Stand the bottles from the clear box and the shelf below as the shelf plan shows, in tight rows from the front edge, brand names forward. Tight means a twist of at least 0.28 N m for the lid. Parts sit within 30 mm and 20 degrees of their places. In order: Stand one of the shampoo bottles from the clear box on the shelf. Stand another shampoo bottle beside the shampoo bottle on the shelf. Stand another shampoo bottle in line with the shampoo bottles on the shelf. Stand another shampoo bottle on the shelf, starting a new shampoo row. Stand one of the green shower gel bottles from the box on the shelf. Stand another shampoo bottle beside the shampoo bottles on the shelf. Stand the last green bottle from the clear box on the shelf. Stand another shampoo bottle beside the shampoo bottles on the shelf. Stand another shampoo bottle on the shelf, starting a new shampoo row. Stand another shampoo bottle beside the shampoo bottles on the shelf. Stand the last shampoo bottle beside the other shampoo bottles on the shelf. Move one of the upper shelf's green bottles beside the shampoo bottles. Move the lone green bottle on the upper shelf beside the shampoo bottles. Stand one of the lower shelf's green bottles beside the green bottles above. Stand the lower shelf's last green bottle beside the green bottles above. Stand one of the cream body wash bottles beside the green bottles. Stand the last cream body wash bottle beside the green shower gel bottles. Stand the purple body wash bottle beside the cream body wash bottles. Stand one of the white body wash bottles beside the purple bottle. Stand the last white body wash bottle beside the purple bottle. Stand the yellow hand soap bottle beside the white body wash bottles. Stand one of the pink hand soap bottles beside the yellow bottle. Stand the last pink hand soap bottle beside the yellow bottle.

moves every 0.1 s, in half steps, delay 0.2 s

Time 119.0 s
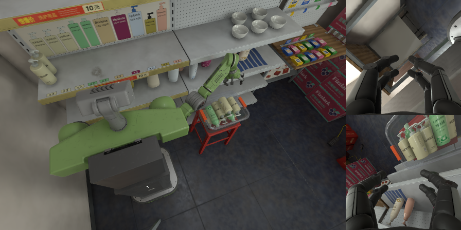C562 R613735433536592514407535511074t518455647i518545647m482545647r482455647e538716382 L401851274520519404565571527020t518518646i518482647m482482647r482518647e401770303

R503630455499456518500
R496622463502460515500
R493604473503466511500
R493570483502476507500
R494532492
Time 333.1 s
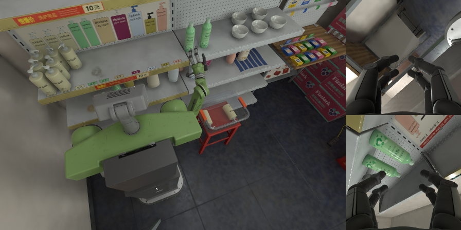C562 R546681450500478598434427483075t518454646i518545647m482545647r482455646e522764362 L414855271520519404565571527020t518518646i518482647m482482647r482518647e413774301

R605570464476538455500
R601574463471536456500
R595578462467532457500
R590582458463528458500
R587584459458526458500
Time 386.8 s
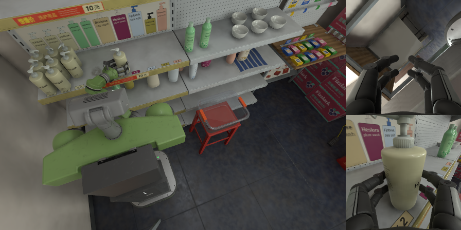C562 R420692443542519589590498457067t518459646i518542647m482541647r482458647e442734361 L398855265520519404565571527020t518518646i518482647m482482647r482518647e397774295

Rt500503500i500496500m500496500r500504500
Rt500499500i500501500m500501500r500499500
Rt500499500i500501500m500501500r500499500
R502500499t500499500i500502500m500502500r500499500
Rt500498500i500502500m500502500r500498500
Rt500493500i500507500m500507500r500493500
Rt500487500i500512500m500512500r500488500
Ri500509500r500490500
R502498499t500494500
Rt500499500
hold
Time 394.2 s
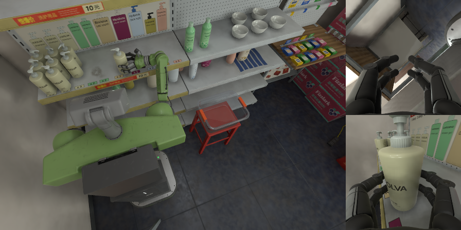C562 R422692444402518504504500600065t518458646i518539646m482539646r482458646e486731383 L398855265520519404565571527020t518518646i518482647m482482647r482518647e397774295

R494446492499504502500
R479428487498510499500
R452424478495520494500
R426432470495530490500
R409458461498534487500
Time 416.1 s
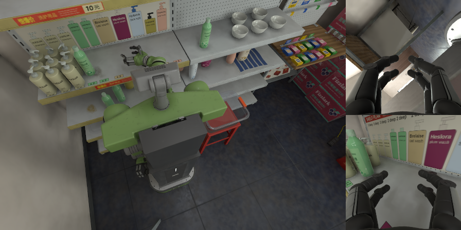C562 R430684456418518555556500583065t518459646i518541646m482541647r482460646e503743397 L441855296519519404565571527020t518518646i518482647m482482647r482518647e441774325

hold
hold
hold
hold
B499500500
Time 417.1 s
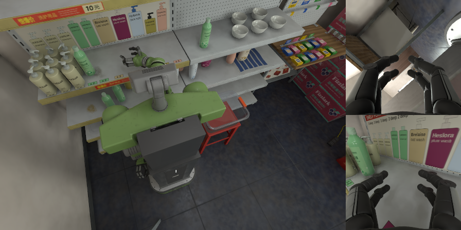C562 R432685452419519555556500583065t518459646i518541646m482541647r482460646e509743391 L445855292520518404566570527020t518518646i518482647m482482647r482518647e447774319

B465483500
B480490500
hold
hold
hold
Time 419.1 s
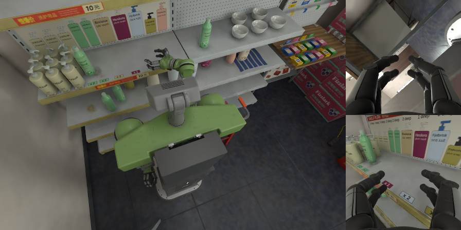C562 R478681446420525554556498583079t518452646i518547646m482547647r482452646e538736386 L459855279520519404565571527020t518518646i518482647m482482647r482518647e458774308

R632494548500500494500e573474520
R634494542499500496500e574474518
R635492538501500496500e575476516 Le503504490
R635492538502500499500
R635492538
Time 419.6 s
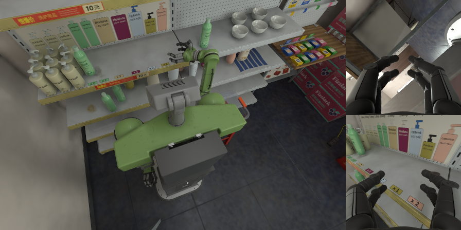C562 R512679458422530554556495583080t518452646i518548646m482547647r482452646e557729392 L459855279520519404565571527020t518518646i518482647m482482647r482518647e458774308

R634490540504498501500
R631494543506498502500
R630496547505498504500
R626502552505498504500
R625506558503498505500
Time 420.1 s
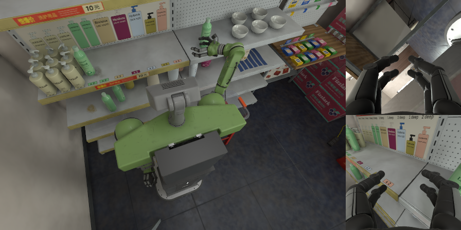C562 R548677469420528554554493584080t518452646i518548646m482547647r482452646e576720396 L459855279520519404565571527020t518518646i518482647m482482647r482518647e458774307

R621516563502496509500
R614524565500496513500
R596530556498498514500
R573528543496500513500
R539516524
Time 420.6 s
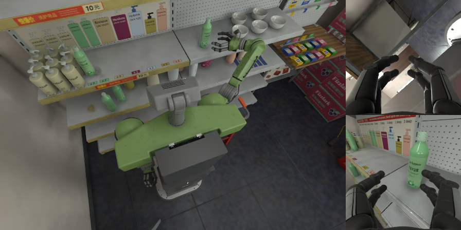C562 R580681484416521550550496586080t518452646i518548646m482548647r482452646e592708403 L459855279520519404565571527020t518518646i518482647m482482647r482518647e458774307

hold
R496500499500502500500
hold
R494500500
R476502512
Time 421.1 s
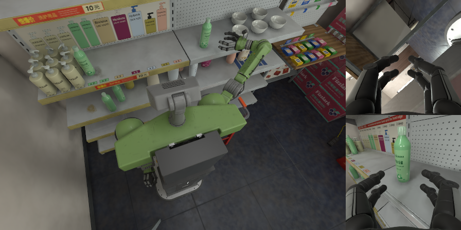C562 R587684488415517550550500586080t518452646i518548646m482548647r482452646e595706404 L459855279520519404565571527020t518518646i518482647m482482647r482518647e458774307

R453504524
R436504533
R428504537500500500500
R427504537
R432502534
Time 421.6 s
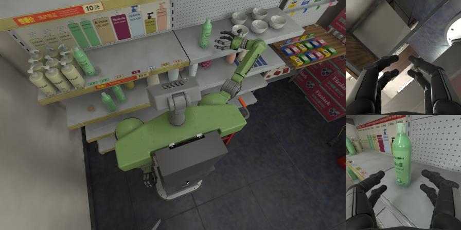C562 R577685494415517550551500586080t518452646i518548646m482548647r482452646e589709408 L459855279519519404565571527020t518518646i518482647m482482647r482518647e458774307

R441502530
R451504525
R461502518
R474500511
R486498504
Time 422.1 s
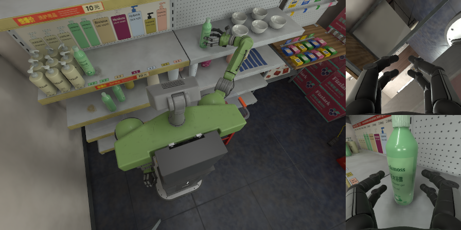C562 R562687503415517550550500586080t518452646i518548646m482548647r482452646e582711412 L459855279519519404565571527020t518518646i518482647m482482647r482518647e458774307

R494498500500500500500
hold
hold
hold
hold
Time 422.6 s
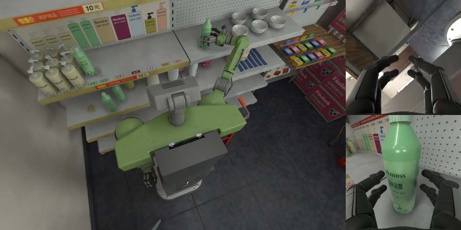C562 R559687505415517550550500586080t518452646i518548646m482548647r482452646e581711413 L459855279519519404565571527020t518518646i518482647m482482647r482518647e458774307

hold
R497496495
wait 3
Rt500506500i500495500m500495500r500505500
hold
Rt500505500i500495500m500495500r500505500
Rt500505500i500495500m500495500r500505500
Rt500505500i500495500m500495500r500505500
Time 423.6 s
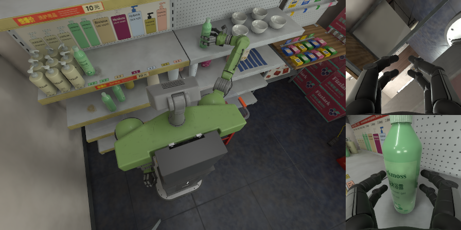C562 R559687504415517550550500586071t518457646i518544646m482544647r482456646e581711413 L459855279519519404565571527020t518518646i518482647m482482647r482518647e458774307

Rt500505500i500495500m500495500r500505500
Rt500505500i500495500m500495500r500505500
Rt500505500i500495500m500495500r500505500
Rt500499500i500495500m500499500r500505500
Rt500499500i500500501r500501500
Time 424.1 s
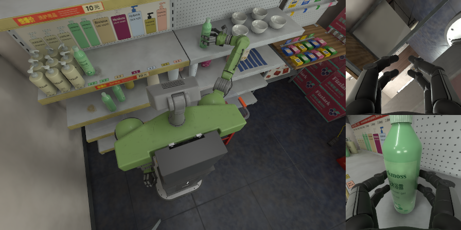C562 R559687504415517550550500586058t518464646i518537646m482538647r482463646e581711413 L459855279519519404565571527020t518518646i518482647m482482647r482518647e458774307

Rt500510498i500487498m500486498r500513498
Rt500520496i500473493m500473494r500526494
Rt500526493i500463487m500463488r500536488
Ri500465488
hold
hold
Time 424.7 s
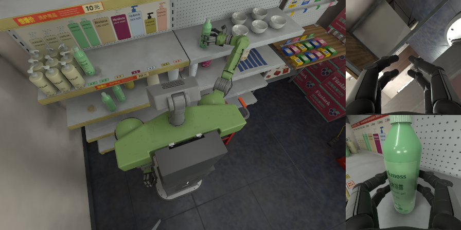C562 R559687504415517550550500586052t518466646i518534646m482535646r482466646e581711413 L459855279519519404565571527020t518518646i518482647m482482647r482518647e458774307

R499488498
R497476495
R485458487502502501500
R468452476502504501500
R435452458502506501500
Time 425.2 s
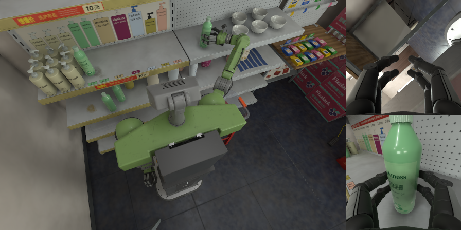C562 R558683504415517550551500586051t518466646i518534646m482535646r482466646e580710413 L459855279519519404565571527020t518518646i518482647m482482647r482518647e458774307

R408456444502506499500e454540478
R390464434501504498500
R386472433499500498500
R385478432499496498500
R384482434497494495500
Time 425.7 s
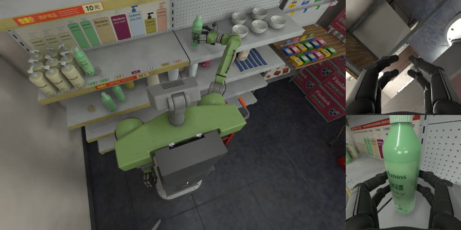C562 R535674491418518554555499584051t518466646i518534646m482535646r482466646e569718407 L459855279519519404565571527020t518518646i518482647m482482647r482518647e459775307

R382486434498494493500
R381490436498494493500
R381492437498492493500
R381492437500492494500
R380494439500494492500
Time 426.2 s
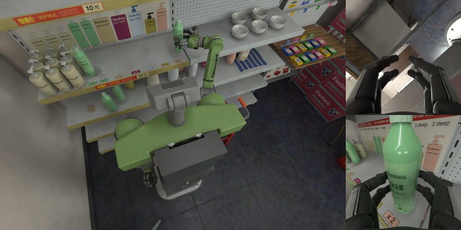C562 R504672475417524550551498586051t518466646i518534646m482535646r482466646e553722402 L459855279519519404565571527020t518518646i518482647m482482647r482518647e458775307

R380494439500496492500
R380492439502496494500
R381492437501496496500
R381496437501498496500
R384494434501498496500
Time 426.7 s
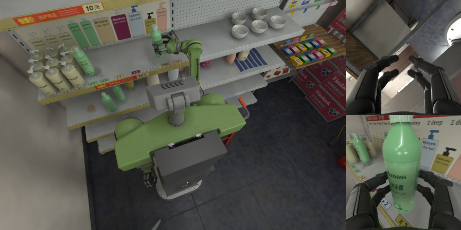C562 R473671460417528547548495588051t518466646i518534646m482535646r482466646e535722396 L459855279519519404565571527020t518518646i518482647m482482647r482518647e458775307

R386496433
R387498431
R388502429500498500500
R389504425
R391508424
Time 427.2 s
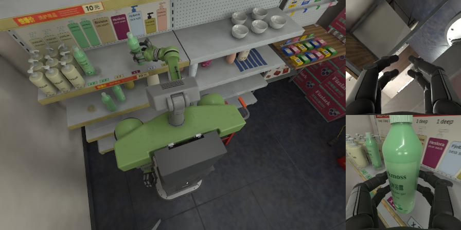C562 R442671443417530547547494588051t518466646i518534646m482535646r482466646e516722387 L458855279519519404565571527020t518518646i518482647m482482647r482518647e458775307

R393510424499500504500
R393512424500500506500
R393514424500502506500
R393518426501502511500
R393520431502502515500
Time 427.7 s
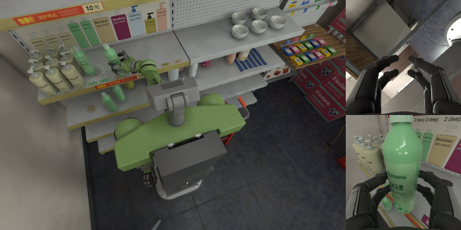C562 R413675423416528547548495588051t518466646i518534646m482535646r482466646e501723374 L458855279519519404565571527020t518518646i518482647m482482647r482518647e458775307

R406520445502502515500
R425514457502502515500
R459508477
R490502493501500504500
hold
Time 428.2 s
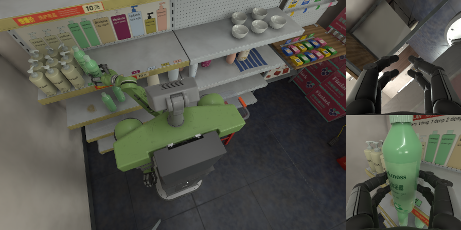C562 R390679410415519549550500587051t518466646i518534646m482535646r482466646e493726365 L458855279520519404566571527020t518518646i518482647m482482647r482518647e458775307

hold
R502496501
hold
R495500503
R485502510
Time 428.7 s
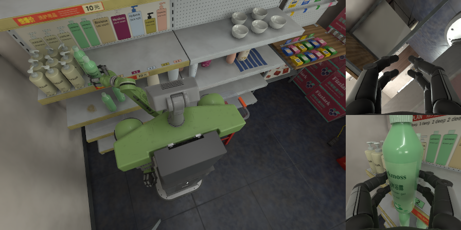C562 R390679410415518549550500587051t518466646i518534646m482535646r482466646e493726365 L458855279520519404565571527020t518518646i518482647m482482647r482518647e458775307

R472506519500502500500
R462510524499504502500
R455514526
R455514526500502500500
R459510525500502500500
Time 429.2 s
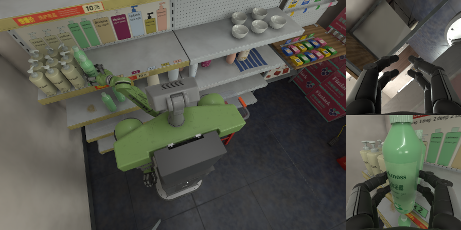C562 R382682416415518550551501586051t518466646i518534646m482535646r482466646e489724367 L458855279520519404565571527020t518518646i518482647m482482647r482518647e458775307

R465506521
R474506517
R481504513
R489506507
R498506501
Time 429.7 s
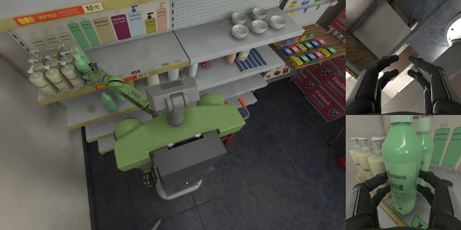C562 R372686422416518551552501585051t518466646i518534646m482535646r482466646e484720370 L458855279520519404565571527020t518518646i518482647m482482647r482518647e458775307

R502506499502502501500
hold
R502498499500500500500
R502498499
hold
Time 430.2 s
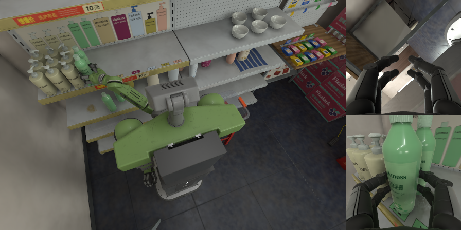C562 R371687422416518552553500585051t518466646i518534646m482535646r482466646e484720370 L458855279520519404565571527020t518518646i518482647m482482647r482518647e458775307

Rt500512497i500482496m500481496r500518496e491518502
Rt499500500i500499500m500499500r500501500e491518502
R502500499t500499500i500501500m500501500r500499500
Rt500499500i500501500m500501500r500499500
Rt500499500i500501500m500501500r500499500
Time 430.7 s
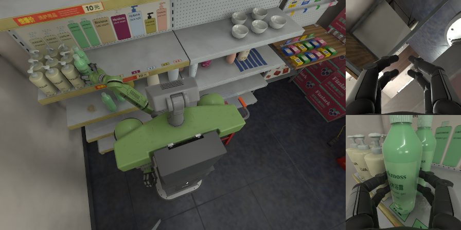C562 R371687422416518552552500585056t518464646i518536646m482537647r482464646e483722370 L458855279520519404565571527020t518518646i518482647m482482647r482518647e458775307

Rt500498500i500501500m500501500r500498500
Rt500496500i500504500m500504500r500496500
hold
Rm500502500
Ri500501500
R512496493m500499500
R525496485
R541494475
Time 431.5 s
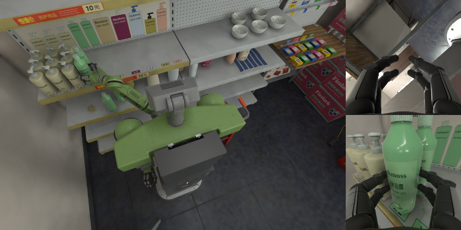C562 R372687422416518552553500585065t518459646i518540646m482541647r482460646e483722370 L458855279520519404565571527020t518518646i518482647m482482647r482518647e458775307

R553492468
R570490462502502501500
R588488457504504501500
R596482485512514502500
R591474538525530505500
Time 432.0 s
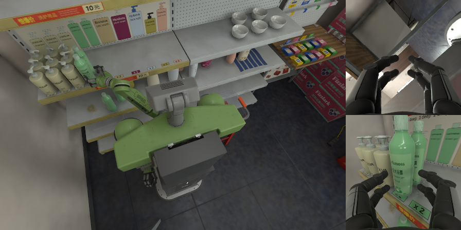C562 R387685413417516553553500585065t518459646i518540646m482540647r482460646e491730366 L458855279520519404565571527020t518518646i518482647m482482647r482518647e458775307

R583472573536540506500
R582472583542544506500
R585474573546542507500
R589478558550540508500
R589486537550536507500
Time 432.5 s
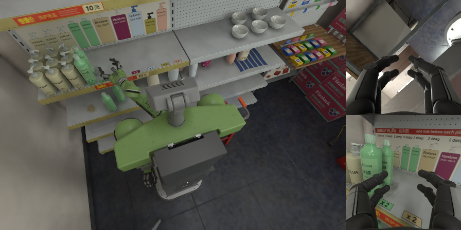C562 R410678429437492577577481561065t518459646i518540646m482540647r482460646e498740365 L458855279520519404565571527020t518518646i518482647m482482647r482518647e458775307

R587496517553530505500
R572518488551518503500
R556546458549504502500
R532570434537490501500
R506590423523476499500
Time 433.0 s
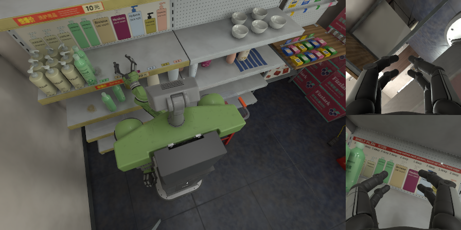C562 R430680430453455576587464532065t518459646i518540646m482540647r482460646e514758362 L458855279520519404565571527020t518518646i518482647m482482647r482518647e458775307

R484598420507468496500
R469602422495464496500
R460602425482464497500
R456606431474466496500
R454606438468472497500
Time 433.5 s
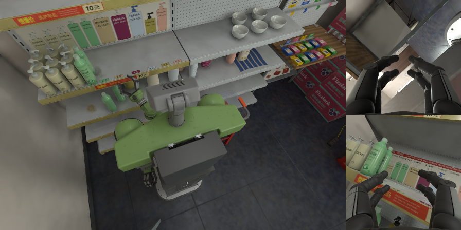C562 R425705410434454560575461553065t518459646i518540646m482540647r482460646e532769354 L458855279520519404565571527020t518518646i518482647m482482647r482518647e458775307

R449608445462478495500
R447608453456486493500
R449614462451494490500
R453616469450502485500
R459618475449510481500
